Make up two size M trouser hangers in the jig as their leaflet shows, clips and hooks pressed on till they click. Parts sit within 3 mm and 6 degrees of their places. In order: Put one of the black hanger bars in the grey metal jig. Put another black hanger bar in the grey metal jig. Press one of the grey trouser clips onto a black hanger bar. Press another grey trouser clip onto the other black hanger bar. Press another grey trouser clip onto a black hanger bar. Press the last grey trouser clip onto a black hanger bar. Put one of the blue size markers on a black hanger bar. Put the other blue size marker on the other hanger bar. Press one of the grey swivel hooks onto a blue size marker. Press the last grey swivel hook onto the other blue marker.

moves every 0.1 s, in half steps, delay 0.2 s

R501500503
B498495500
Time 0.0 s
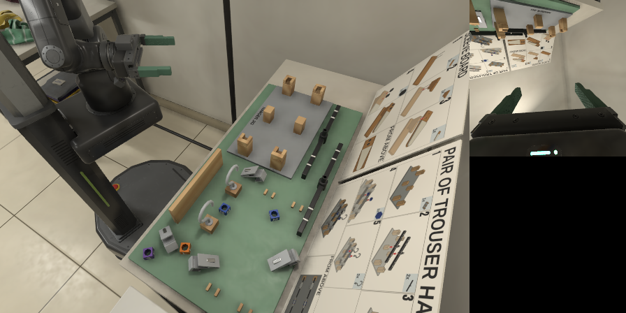C551 R458594406600507506494493600110e392498423

B493484500
B486469500
B481458500
B478453500
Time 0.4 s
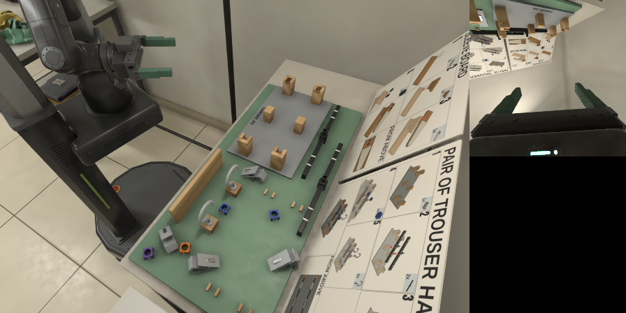C551 R460594401600507506494494600110e394498417

B480456500
B484465500
B491480500
R497498508
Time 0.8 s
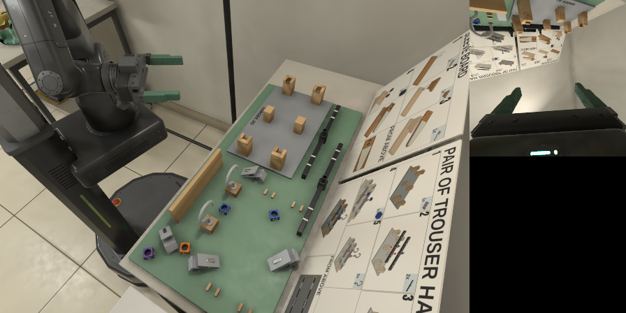C551 R467594381600507506494493600110e400498401

hold
hold
hold
hold
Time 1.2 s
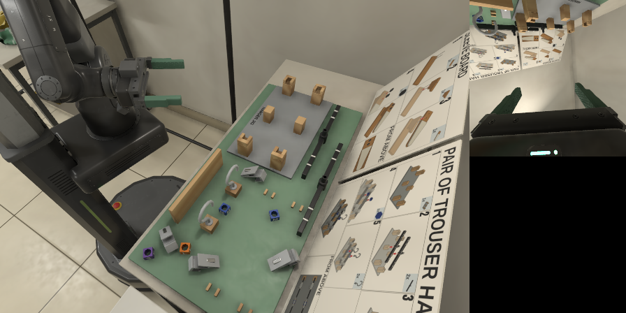C551 R468594379600507506494494600110e401498396

hold
hold
hold
R501508503e500508500
R501522503e500522500
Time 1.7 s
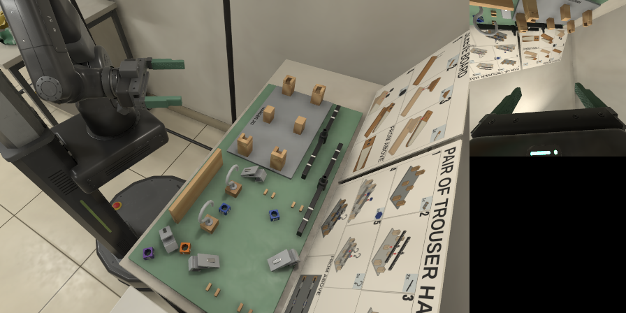C551 R468594379600507506494493600110e402498396

R500536500e500536500
R500546500e504544486
R501552503e508548470
R501548503e505544482
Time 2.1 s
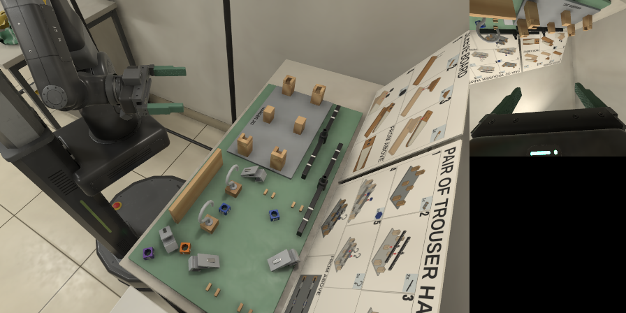C551 R468600379600507506494493600110e402503395

R501542503e501542496
R499538502e498540506
R499540502e499540504
R501540503e499542504
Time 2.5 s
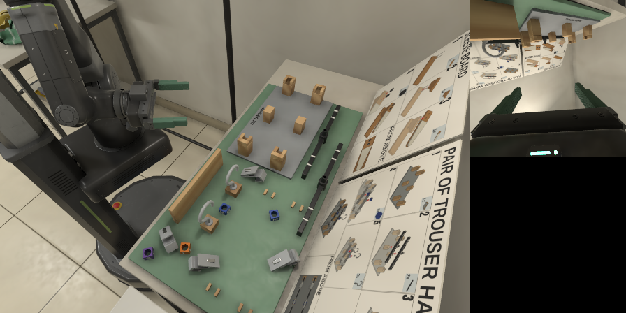C551 R468612379600507506494493600110e403515391

R501536503e496540514
R502526501e489534538
hold
hold
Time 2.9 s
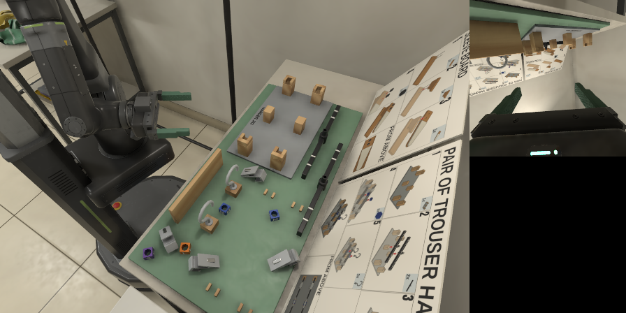C551 R468619378600507506494493600110e402523395

R499500502
hold
hold
R515500503486500510486
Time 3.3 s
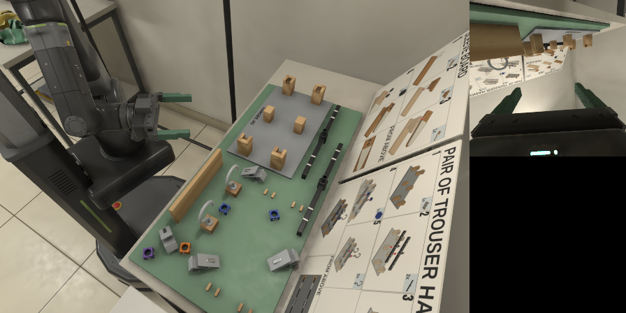C551 R468619379600507506494493600110e402523396

R530498506471500519465
R541496511459498525500
R546496507454496529460
R547494505453492531464
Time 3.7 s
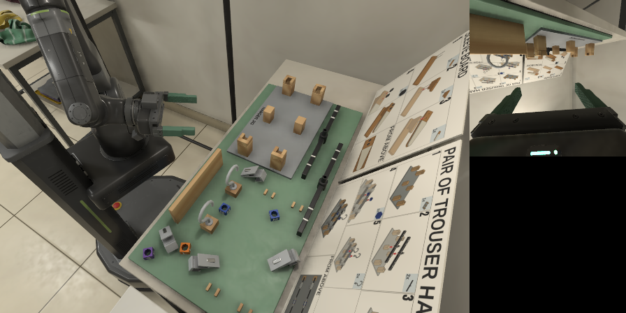C551 R472619379598517505494507600102e399522407

R548496503452490533467
R550496505451488530500
R552498506451486527500
R550500505454484525500
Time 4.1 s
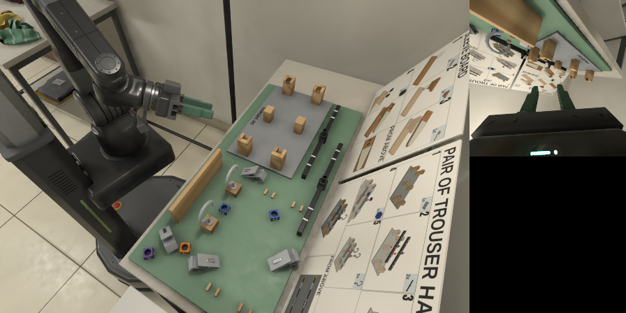C551 R484618381590543501480542588038e381525422

R548500503458482520500
R544500503463482516500
R538502504468484512500
R535502505471486512500
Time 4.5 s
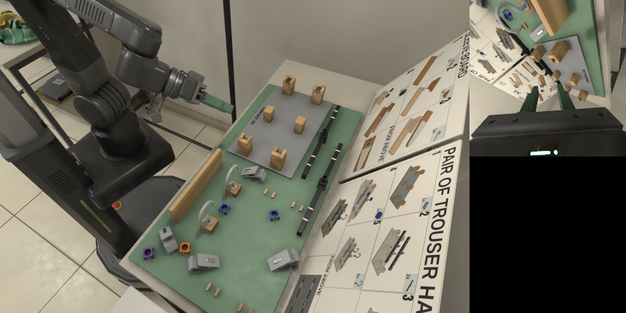C551 R495618381583556496461562568038e381524414

R534502503471486512500
R537500506471482512500
R540502505468480512500
R543504505464478514500
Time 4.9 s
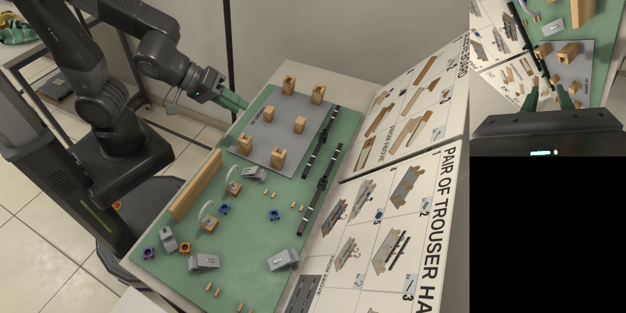C551 R501618382579561494450570551038e387523410

R549504506462474518500
R556502506458470520500
R559500506457466522500
R559502506458464523500
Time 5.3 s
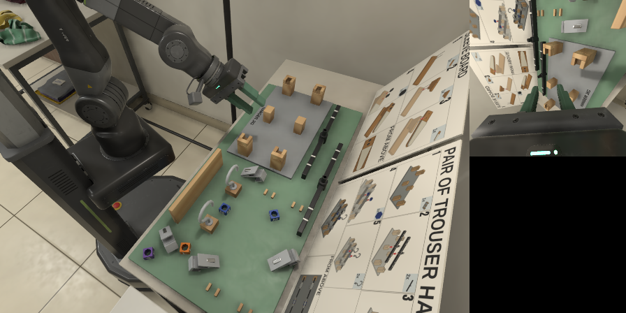C551 R512619383572568490434572520038e398522409

R556502506461464522500
R558502507461464522500
R558504507461462522500
R558506507464462522500
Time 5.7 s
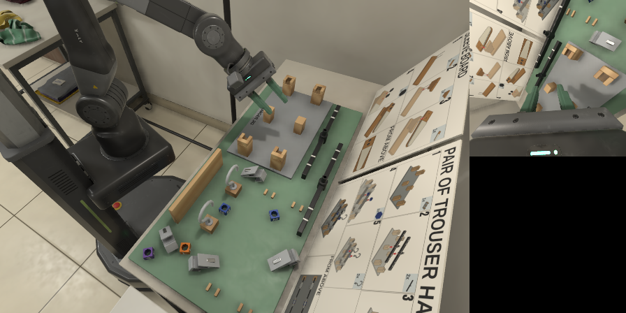C551 R525620385563576486423560480038e411523409

R558510507462460520500
R558514507463460519500
R559518506462460518500
R560520507463460516500
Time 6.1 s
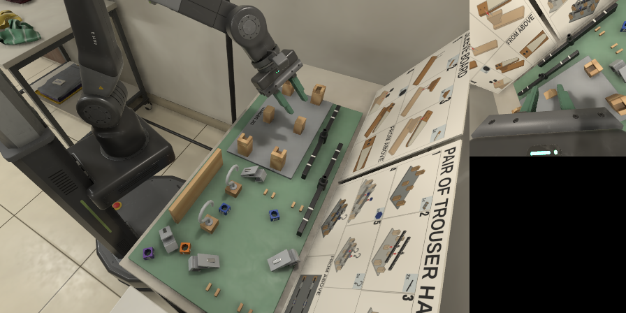C551 R539622386554582480427533440038e430527410

R560524507463460516500
R554530502468464515500
R539540500479476510500
R523540498491490503500
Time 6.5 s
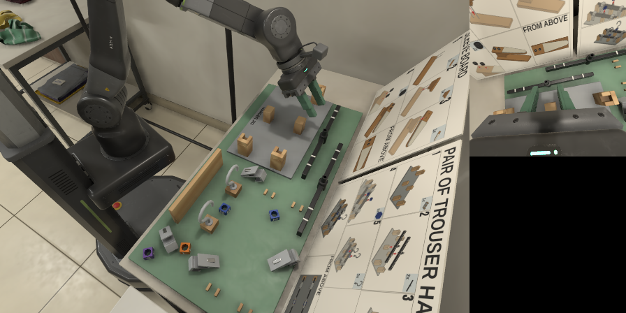C551 R552628387550582473447505416038e445533412

R508522498497496501500
hold
hold
hold
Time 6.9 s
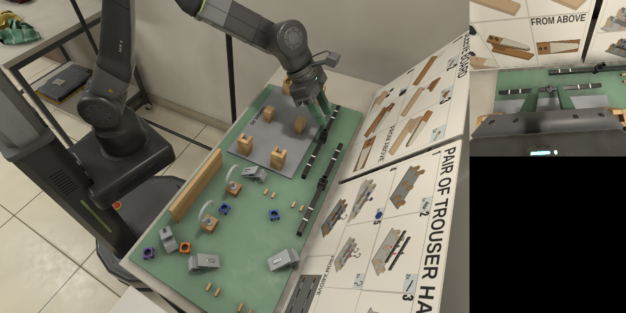C551 R556634387550582472451500413038e450536412

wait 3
R496496499
hold
R497498501
hold
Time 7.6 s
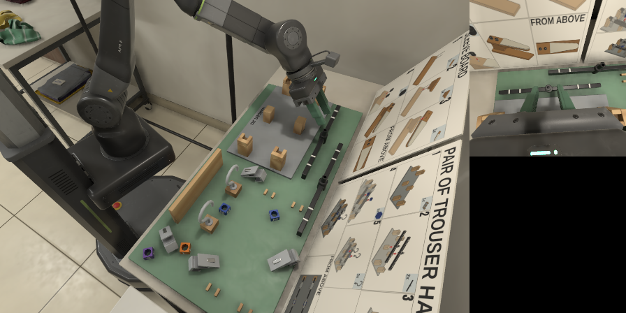C551 R555633386550582472451500413038e450536412

hold
R500512500
R504530498
R508542496
R506540494
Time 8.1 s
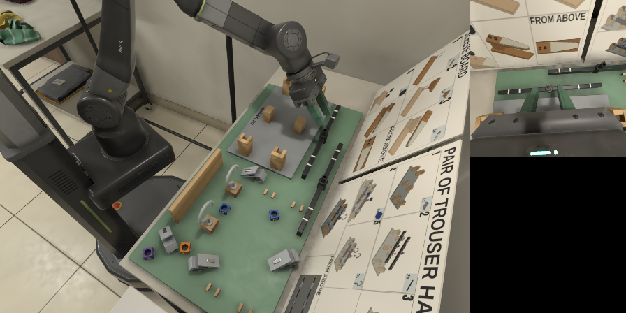C551 R556637386550582472451500413038e452537412

R505536496
R505530496499500497500
R504520498
hold
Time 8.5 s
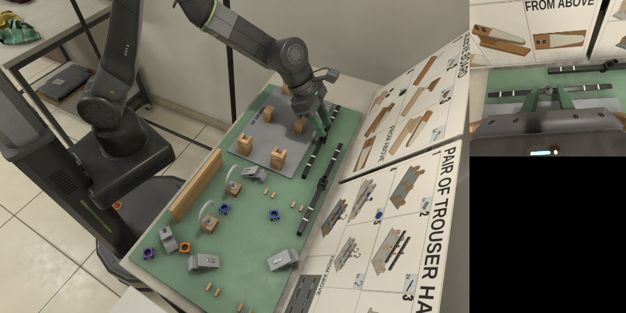C551 R558645385550582472451500413038e457540411

hold
R497498501500500500463
hold
hold
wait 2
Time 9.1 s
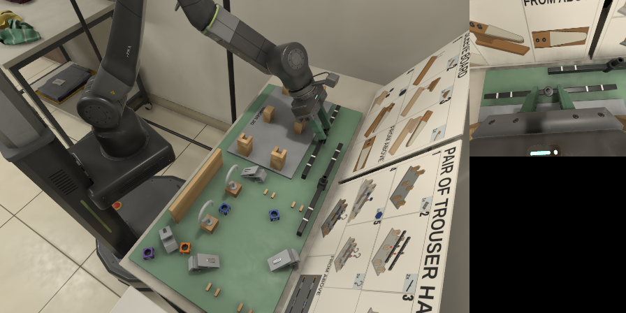C551 R558646385550582472451500413038e458541411

hold
hold
hold
R494472501
R489446505
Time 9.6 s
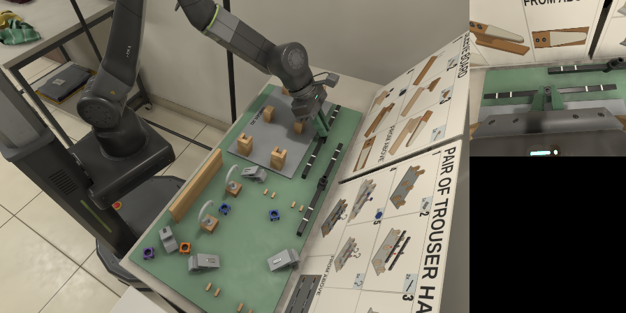C551 R558646385550582472451500413012e458541411

R471428514500502500500
R453426527
R439430534
R436442534
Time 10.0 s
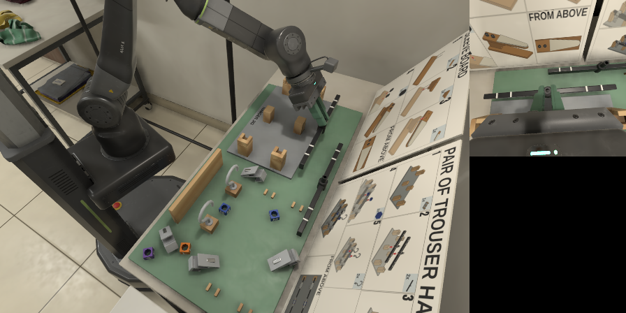C551 R553633388550582471450500413012e447534413

R451476527
R469508518502502501500
R486514507
hold
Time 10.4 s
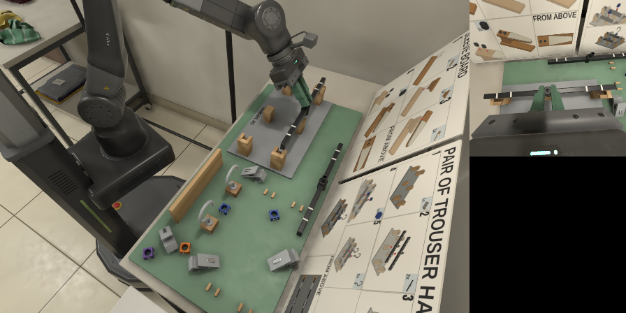C551 R543627394550582471450500414012e437530414

hold
hold
R499504502
R499510502
R499514502
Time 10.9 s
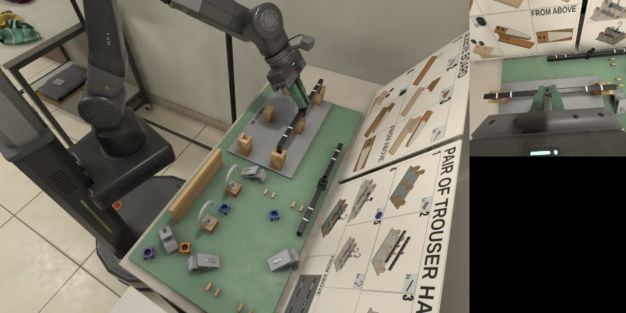C551 R542628394550582472449500414012e437530414

R497516501
R497516501
R497514501
R497508501
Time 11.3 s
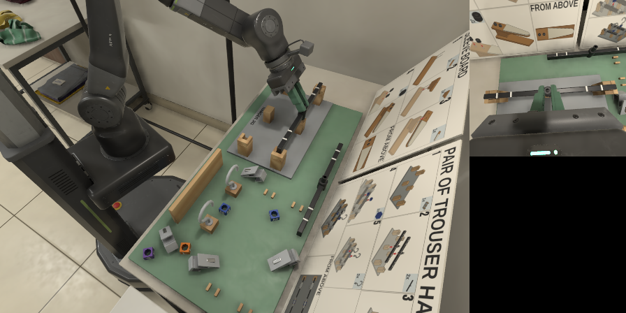C551 R542632394549582471450500414012e439531414

hold
hold
R497498501500500500515
hold
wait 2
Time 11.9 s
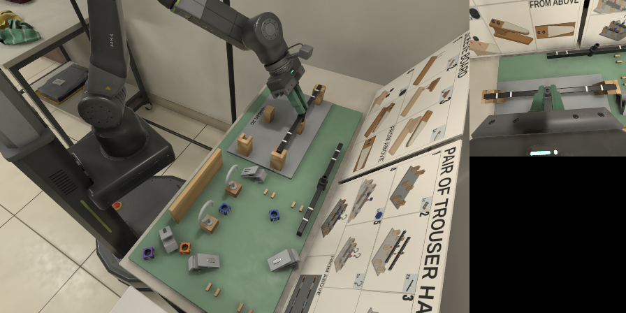C551 R542633394549582471450500414012e440531414

hold
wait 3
R492474502
R487450498500500500503
R490450469502500501500
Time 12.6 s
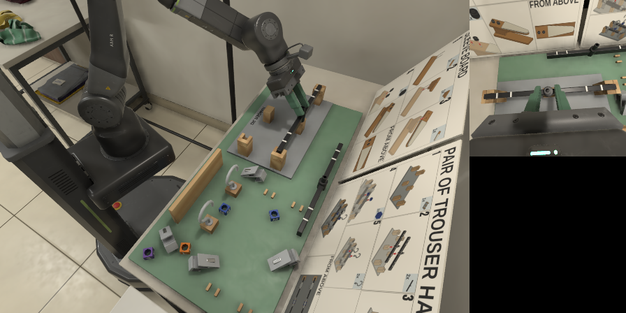C551 R542633394549582471449500414027e440531414

R498468434502500504505
R507488403502500504500
R514504389502500504503
R516512383501500506500
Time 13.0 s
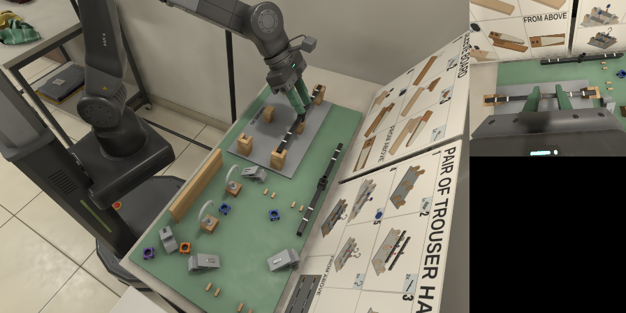C551 R541624382548584473450501414032e435529410

R517512384501500506500
R515514392502500504500
R514522404502500504500
R513530434501500503500
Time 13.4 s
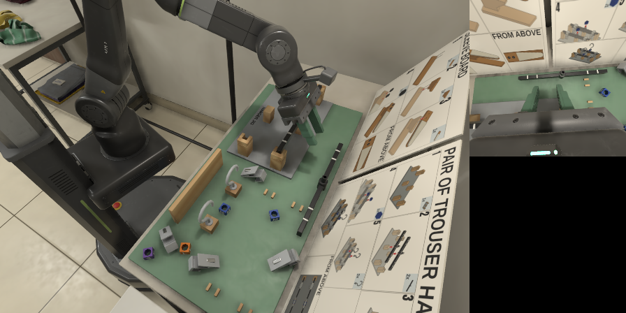C551 R545627360545586474450500413035e441532403

R511536466499500502503
R505524489
hold
hold
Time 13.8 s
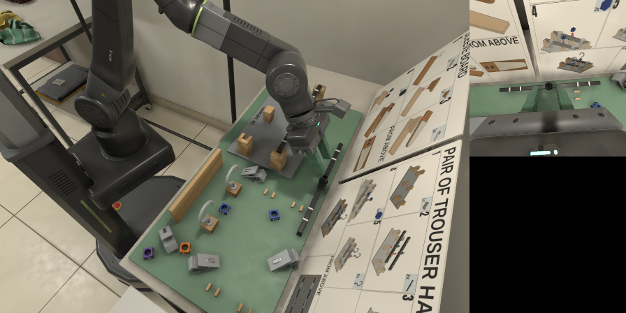C551 R548634347543587475450500413036e449536396

hold
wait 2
R503518499
R505536496
R508542496
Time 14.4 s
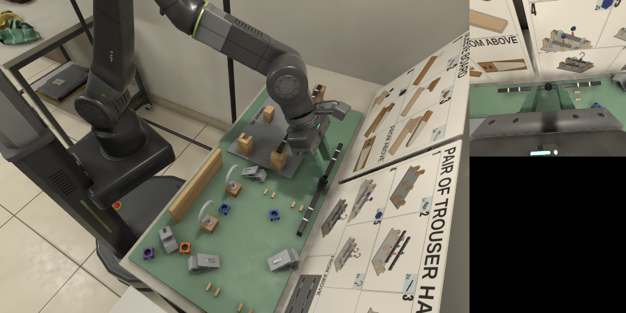C551 R548634347543587475450500413038e451537396

R508536496501500498500
R505532496
R503526495
R501516498
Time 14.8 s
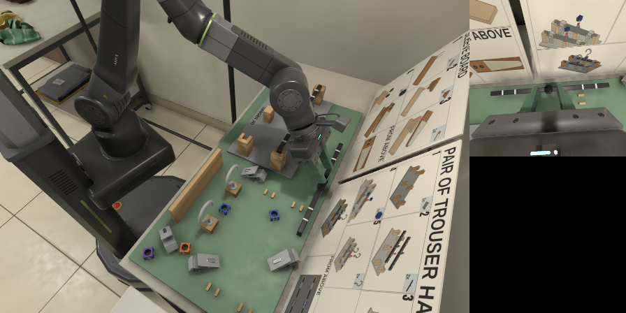C551 R550643346544587475450500413038e456541394

hold
hold
R497498501500500500462
hold
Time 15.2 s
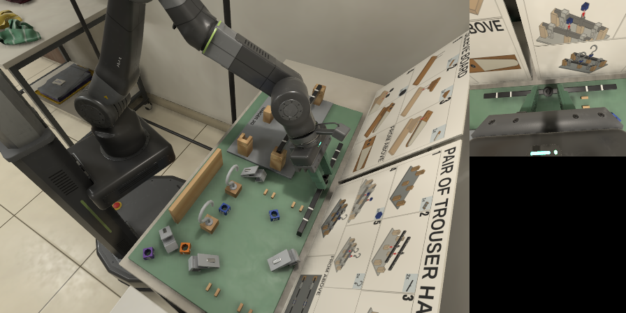C551 R551646346544587475450500413038e458542394

hold
hold
hold
hold
hold
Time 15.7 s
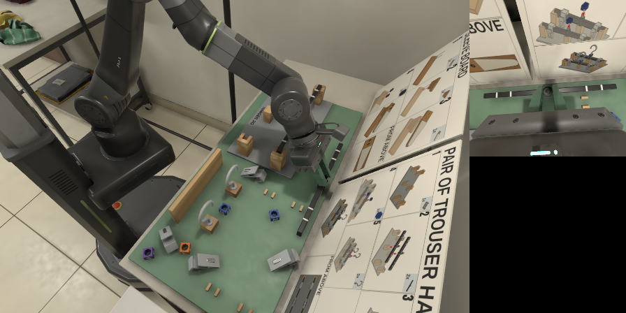C551 R550646346544587475450500413013e458542394

hold
R498470503
R494440508
R485418526
R478410543
R469410564
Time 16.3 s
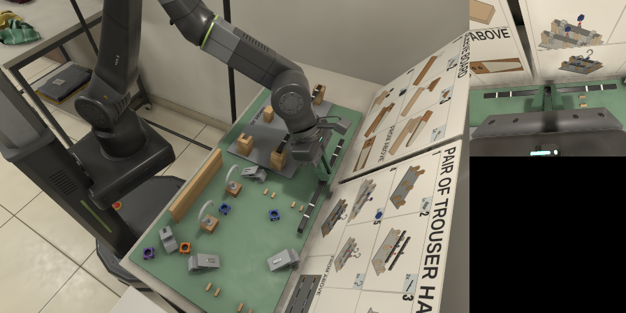C551 R550640346543587475450500413012e455539395

R460420577
R452444593
R447466604
R445486608
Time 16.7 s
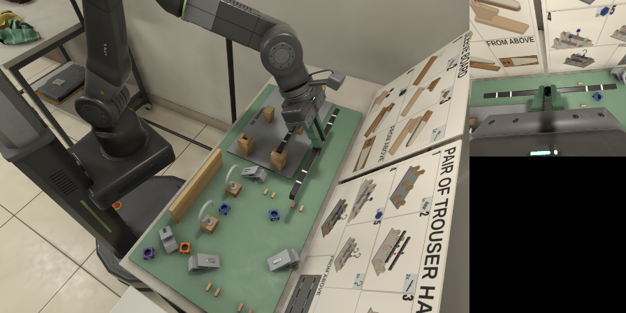C551 R544622359544586475450500413012e440531402

R444496609
R445504610
R444512609
R449522598
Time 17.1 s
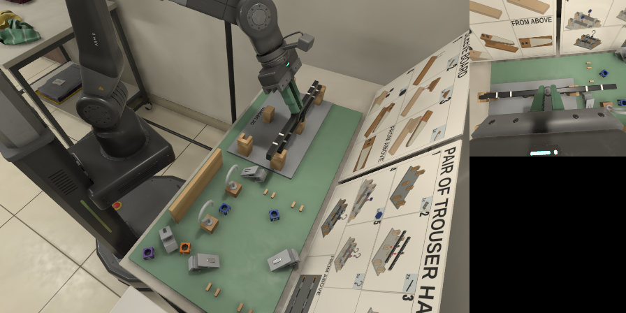C551 R533618382544586475450500413012e426526410

R458530585
R472538556
R486542529
R495528511
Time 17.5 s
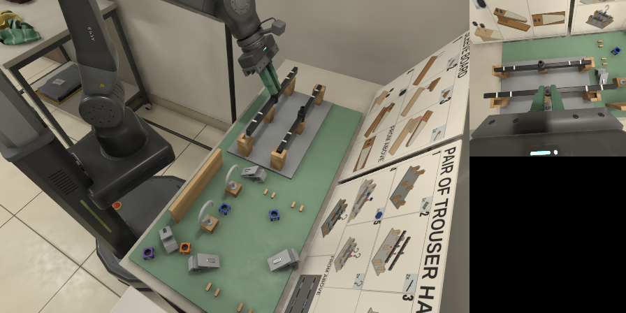C551 R522623405544586475450500413012e418525414

hold
hold
hold
hold
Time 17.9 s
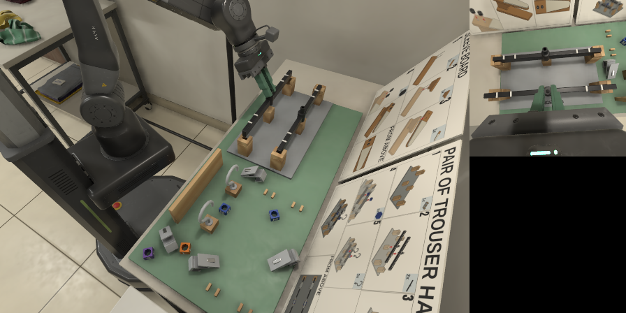C551 R521628407544587475450500413012e420525415

hold
R500500500
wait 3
R500504500
R500510500
R499514502
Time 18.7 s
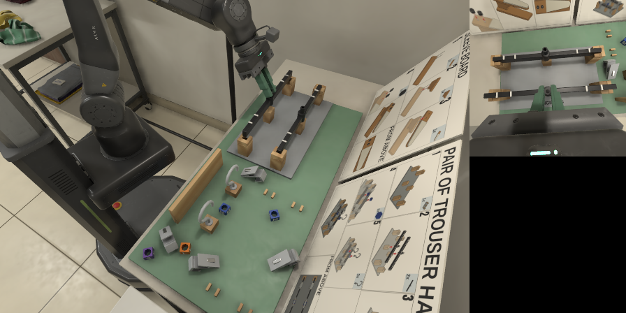C551 R521628407544587475450500413012e420525415

R497516501
R497516501
R497516501
hold
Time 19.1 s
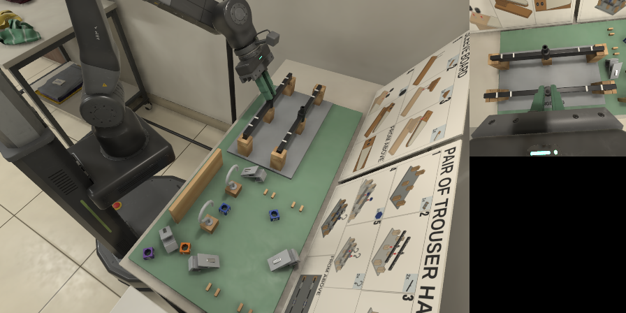C551 R521631407543587475450500413012e423526416

hold
hold
R500500500500500500515
hold
hold
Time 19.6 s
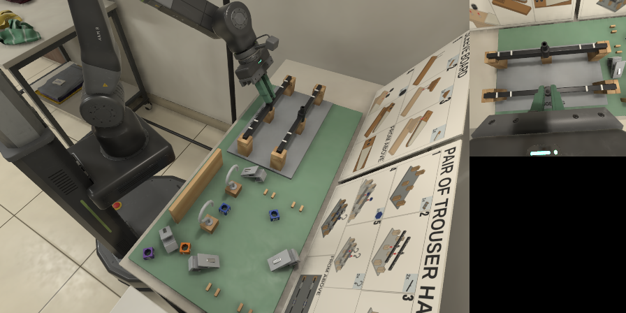C551 R521633407544587475450500413012e424526416

hold
hold
hold
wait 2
R497498501
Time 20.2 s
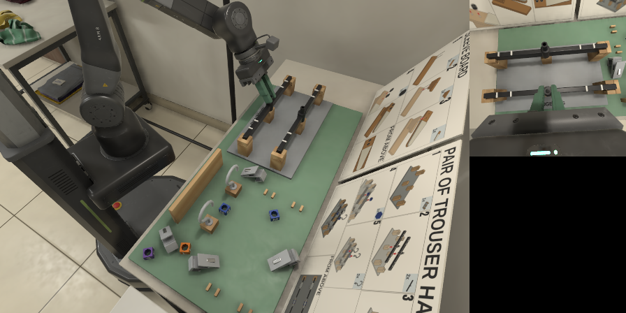C551 R521633407543587475450500413027e424526416

hold
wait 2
R492470502
R483442496500498500508
R469436467500494500500
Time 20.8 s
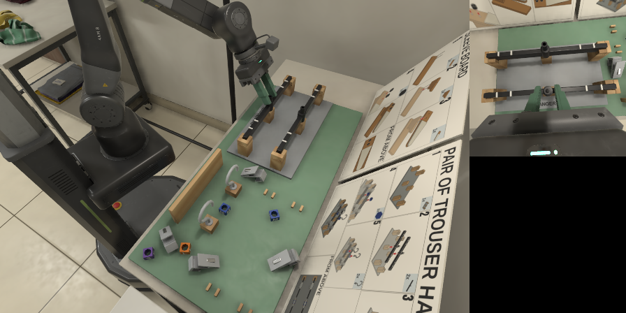C551 R521631407543587475450500413027e422525415

R459448432499488502518
R456462403501482503500
R454474390502480501500
R454484382500480500500
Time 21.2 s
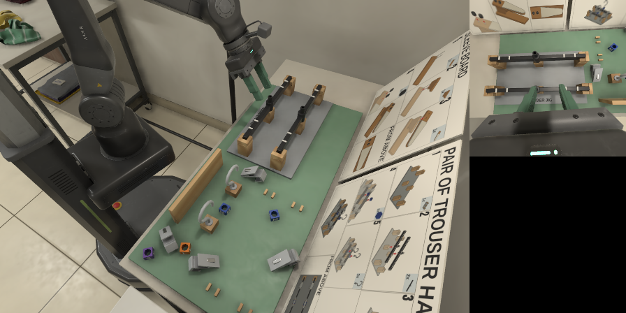C551 R514620397545587478456500410045e411523412

R452490381498480499500
R453496380498480499500
R452498381500480500500
R453500380500480500500
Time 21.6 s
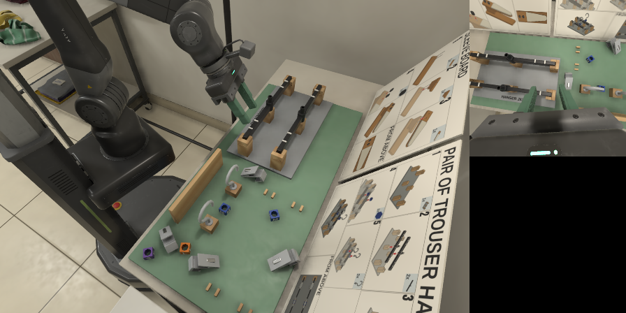C551 R504617372548587486471501404045e400523409

R453500380498480499500
R453502380498480499500
R452502381498480499500
R452508381498478499500
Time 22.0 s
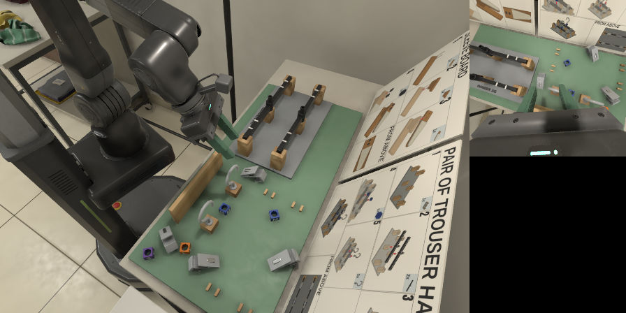C551 R492617343551586495488502401045e405523404

R454516382498478499500
R456532386498480499500
R457544392497482498500
R459554400498482496500
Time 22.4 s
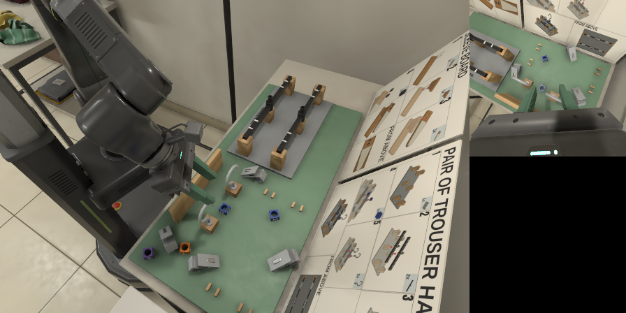C551 R484620320552585502502502400045e412524393

R465558412498484496500
R481560442498490499500
R498552474
R505530496
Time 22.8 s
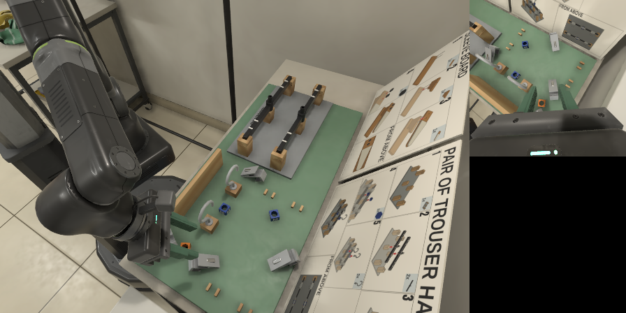C551 R475634299553584509515501401045e419533369

R503510502498500499500
hold
hold
hold
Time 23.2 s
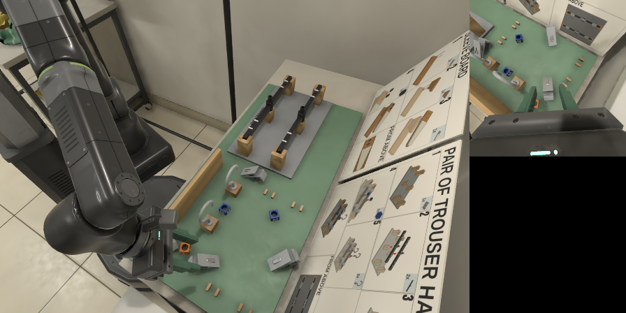C551 R476638298554584508515500401045e421534366

hold
R501498506
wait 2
R501498503
hold
